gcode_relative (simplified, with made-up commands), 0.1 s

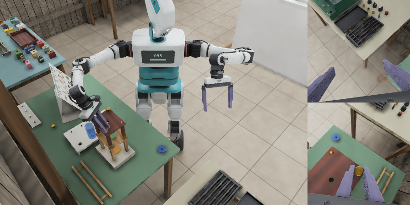R 602 -271 1077, 13 42 -90, 96 -29 0, 23. L 491 331 1130, 49 9 -87, 17 -98 0, 128. Base. Camera 1415 47 2112, -70 -5 -72, -4 100 -3

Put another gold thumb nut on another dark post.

T1 G91 G1 X-0.4 Y-0.6 Z-2.4 A0.0 B0.0 C0.0 S0.2
